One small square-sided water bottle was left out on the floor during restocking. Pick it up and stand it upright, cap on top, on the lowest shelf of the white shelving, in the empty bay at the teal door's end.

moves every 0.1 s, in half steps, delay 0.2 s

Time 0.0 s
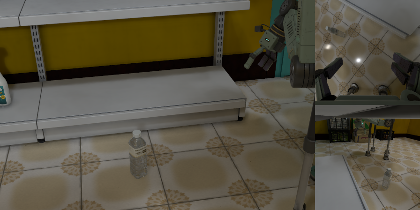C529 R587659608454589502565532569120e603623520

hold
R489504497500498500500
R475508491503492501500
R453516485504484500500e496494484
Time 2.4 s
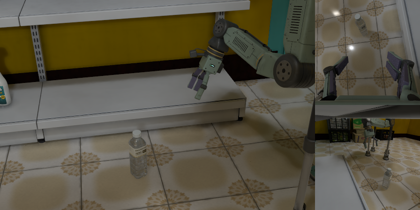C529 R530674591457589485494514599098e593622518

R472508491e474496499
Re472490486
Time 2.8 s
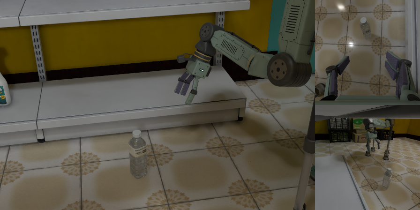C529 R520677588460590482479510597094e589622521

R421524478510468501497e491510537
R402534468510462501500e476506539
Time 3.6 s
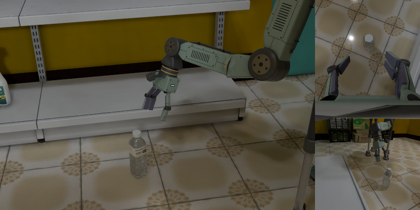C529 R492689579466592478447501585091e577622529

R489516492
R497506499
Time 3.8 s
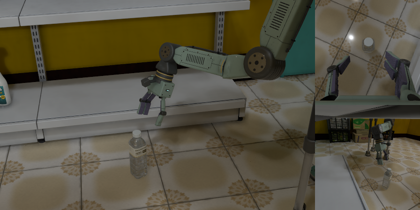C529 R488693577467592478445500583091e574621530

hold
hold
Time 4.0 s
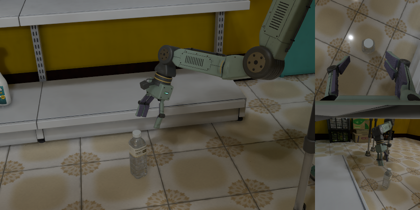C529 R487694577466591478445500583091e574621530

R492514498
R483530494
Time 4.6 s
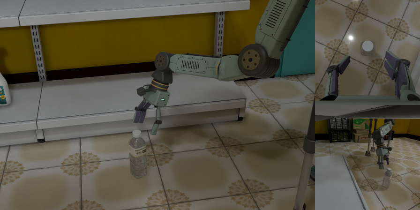C529 R483703575466591477444500583091e568619532

R470574483
R475566484502500499480
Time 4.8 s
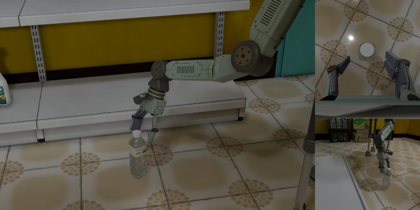C529 R479711573466591476443501582091e562617535

R481550486
R485534490
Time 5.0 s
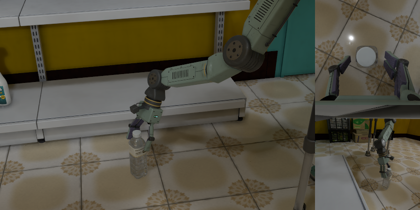C529 R477716572467591476443501582085e560616537

R494516497501500502500
hold
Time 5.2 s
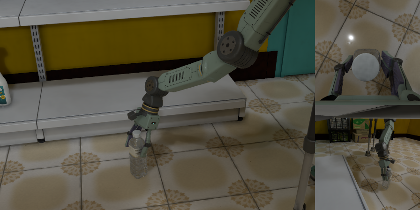C529 R475721571467591476443501582071e556614540

hold
R500500500500500500476
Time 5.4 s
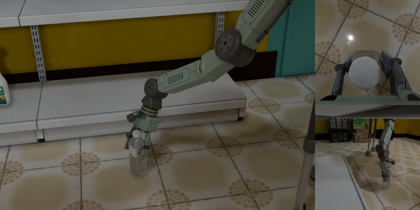C529 R475722570466591476443500582071e555613542

hold
hold
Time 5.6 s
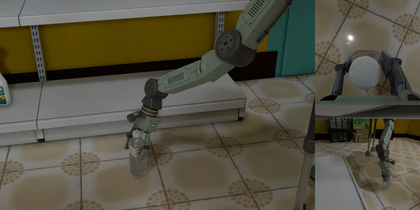C529 R475722570466591477443500582071e555613542

hold
hold
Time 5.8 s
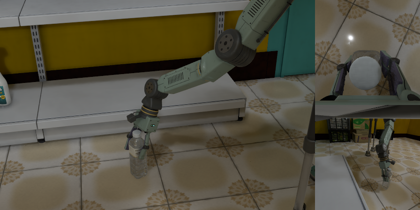C529 R475722570466591476443500582062e555613542

hold
R501498502
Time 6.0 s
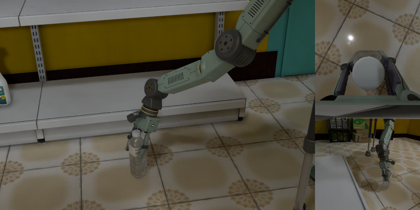C529 R475722570466591476443500582053e555613542

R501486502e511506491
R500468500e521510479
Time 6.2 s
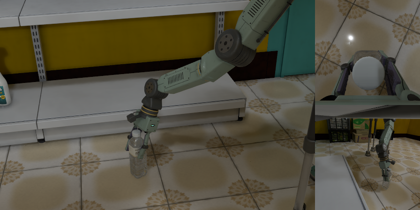C529 R475722570466591476443500582053e555613542

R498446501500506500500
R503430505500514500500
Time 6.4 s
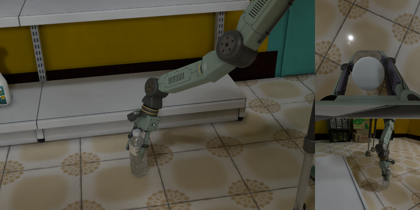C529 R475721571467591476443500582054e555614542

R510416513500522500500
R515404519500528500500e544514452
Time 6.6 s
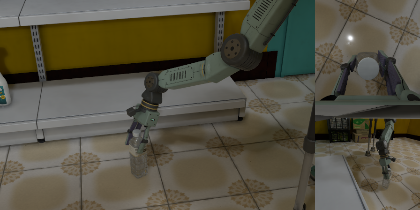C529 R475714571466591478446500584054e558615538

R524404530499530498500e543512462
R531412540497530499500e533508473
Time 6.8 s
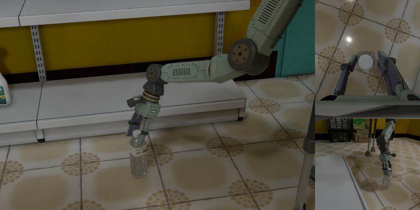C529 R476705572464591481453500588055e563616532

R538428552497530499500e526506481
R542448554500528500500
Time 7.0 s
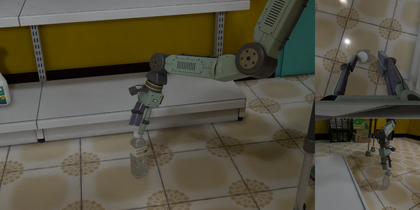C529 R479693577462591486465500594055e569618526

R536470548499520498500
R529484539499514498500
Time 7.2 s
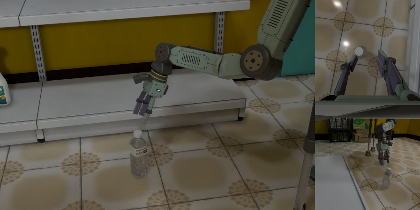C529 R483688581460591489473500596052e570618526

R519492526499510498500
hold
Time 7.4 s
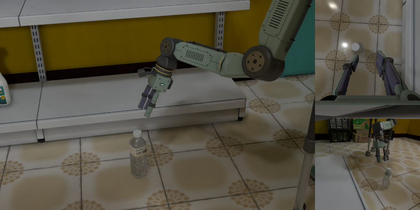C529 R486685585460591491479500598047e572619525

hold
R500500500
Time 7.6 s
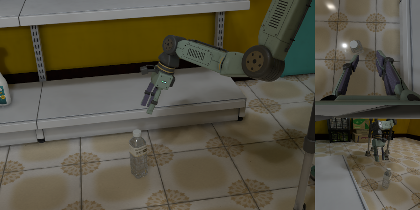C529 R488685588460591492482501598047e572619525

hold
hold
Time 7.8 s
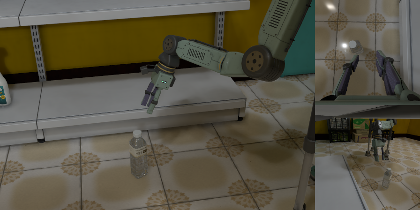C529 R488685588460591492482501598047e572619525

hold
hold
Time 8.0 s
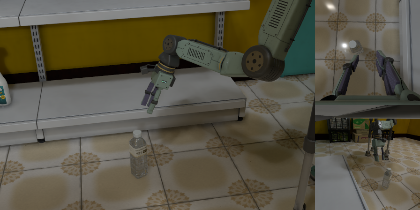C529 R488685588460591492482501598047e572619525

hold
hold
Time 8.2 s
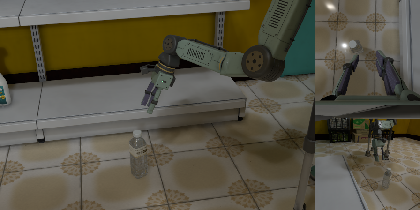C529 R488685588460591492482501598047e572619525

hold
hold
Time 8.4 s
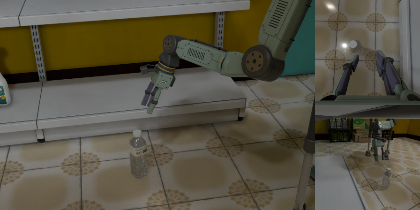C529 R488685588460591492482501598047e572619525

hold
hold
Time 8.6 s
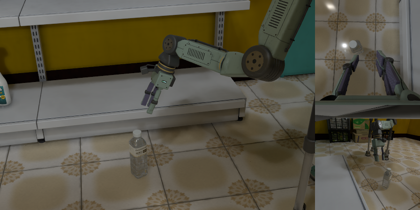C529 R488685588460591492482501598047e572619525

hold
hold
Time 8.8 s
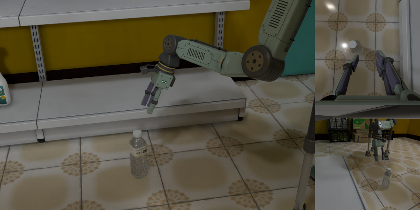C529 R488685588460591492482501598047e572619525

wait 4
R502506483500496500540
R500516468500488500540
R493538456500478500540
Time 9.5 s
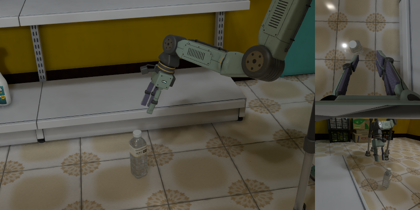C529 R488685588460591492482501598047e572619524

R485560458500470500540
R479576462500466500534
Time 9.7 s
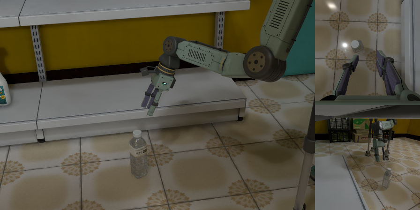C529 R488687583461591490477501597054e573619524

R473582469501466502500
R471584473501470502500
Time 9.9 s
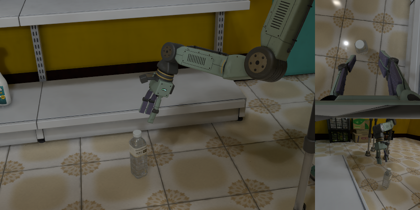C529 R486694579462591486466501594071e573620527

R470582475501476502493
R468584476500482500500
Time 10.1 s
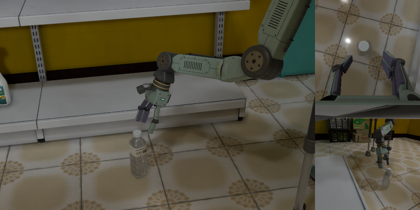C529 R483702576464591481455500589088e569619531

R470578480502490499479
R476556486503496501500
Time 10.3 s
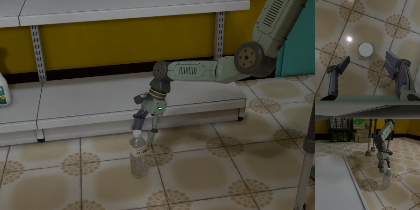C529 R480711573465591478448500585090e563617535

R484536493
R491518496
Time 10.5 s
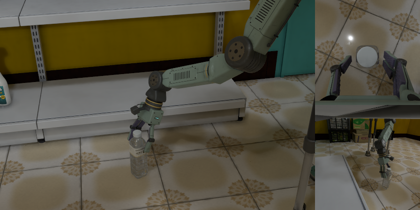C529 R478717572466591477445501584080e560616537

R497506499500500500500
R499500498
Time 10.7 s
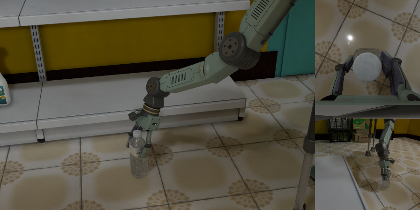C529 R476722571466591478445500583071e556614541

R500500500500500500475
R500500500
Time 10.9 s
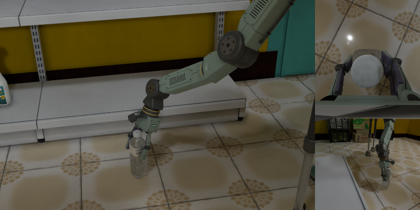C529 R476722571466591478445500583071e556614541

hold
hold
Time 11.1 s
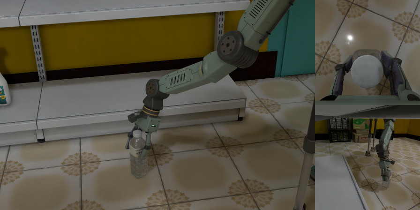C529 R476722570466591478445500583070e556614541

hold
hold
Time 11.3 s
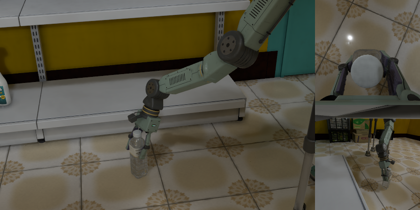C529 R476722571466591478445500583057e556614541

R500498500
R500486500e511506491
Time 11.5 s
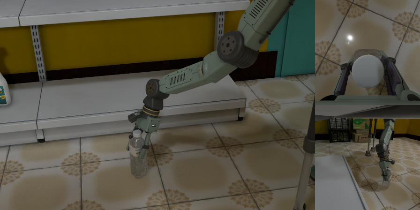C529 R476722571466591478445500583053e556614541

R501468502500502500490e521510479
R499444503500508500500e531512465
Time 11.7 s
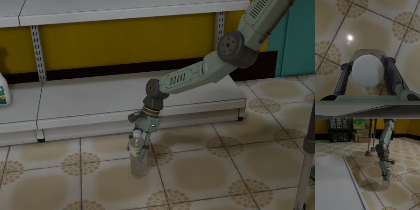C529 R476722571466591478445500583053e557614540

R503426505500514500500e536514454
R507410512500522500500e543514451
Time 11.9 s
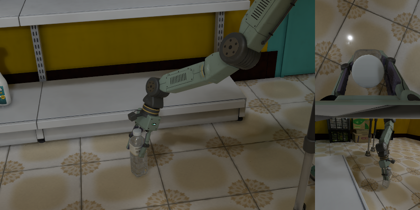C529 R476718571466592478446500584053e560616537

R513402520500526500500e545514457
R522400531498530501500
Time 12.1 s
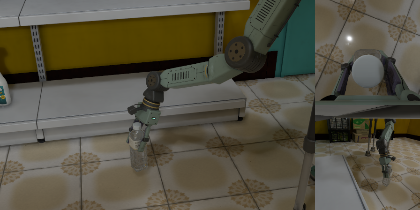C529 R476710571465592480451500587053e564617532

R531408542500532500500
R538428552500530500500
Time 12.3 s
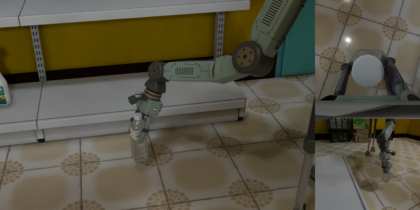C529 R478700574463591484460500592053e569618528

R540446555500526500500
R537466550500520500500
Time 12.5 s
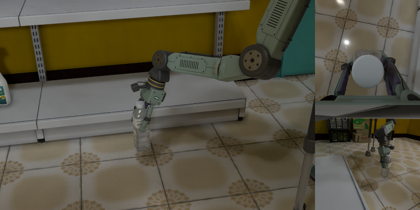C529 R480693577461591487468500595053e571619526

R530480541499516498500e508504502
R519492526499510498500
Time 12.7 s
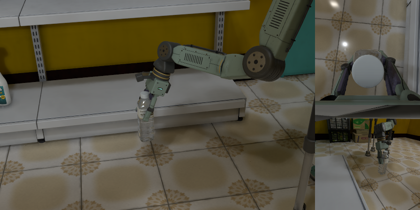C529 R485687582460591491477499597053e572619524

R512496516500506500500
R505498509
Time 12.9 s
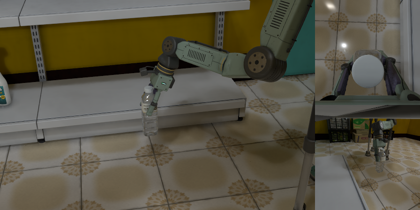C529 R488685587460592493484500599053e573619525

hold
hold
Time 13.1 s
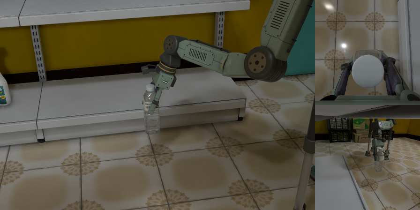C529 R489685589460591494485500599053e574619525

hold
R511498515500506500500
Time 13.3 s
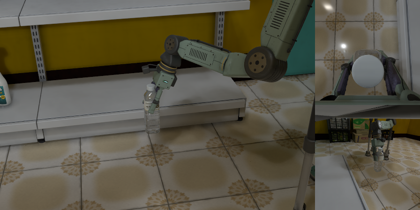C529 R489685589460591494485500599053e574620525

R522498531500516500500
R538496552500528500500
R548496565500536500500
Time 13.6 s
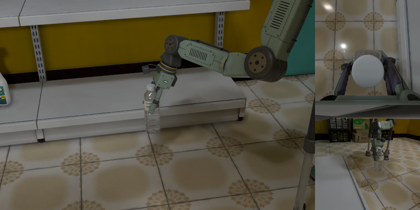C529 R490685590460591495487500599053e574620525

R553498574500544500500
R554498575500546500500
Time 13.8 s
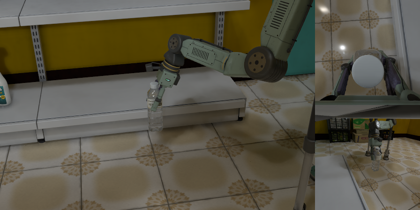C529 R495685596459591500499500600053e573619524

R553498571500548500500
R552498569500548500500
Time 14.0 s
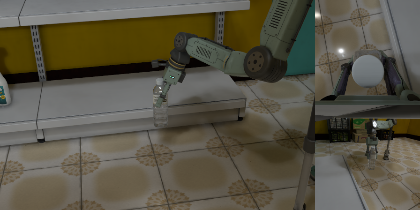C529 R499685602459591504511500599053e573619524

R549498562500548500500
R549498562502548499500
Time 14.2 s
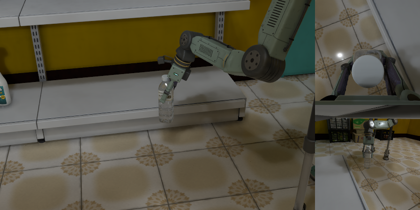C529 R506685611461591513532501595053e570617523

R549498562502548499500e477492508
R550498564500548500500
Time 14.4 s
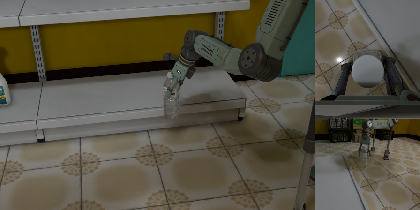C529 R511685618464591519547501588053e567616523

R549496562500548500500
R547496563500548500500
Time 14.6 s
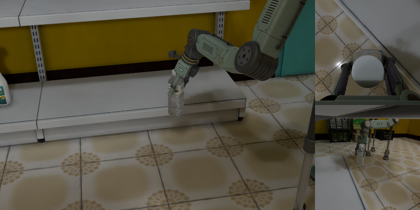C529 R515685623467591524558500581053e566616524

R551498566502550499500e440472524
R551498567502548499500e417454532
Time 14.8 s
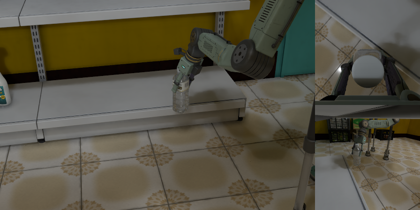C529 R521685631473591530575500567053e561614527

R553498571500548500500e399438549
R556498576500546500500e415444566
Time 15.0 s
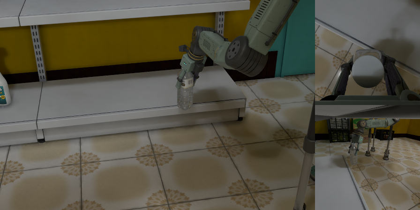C529 R525685636477591533583500556053e558613528

R556500583500540500500e448464579
R557498590502532499500
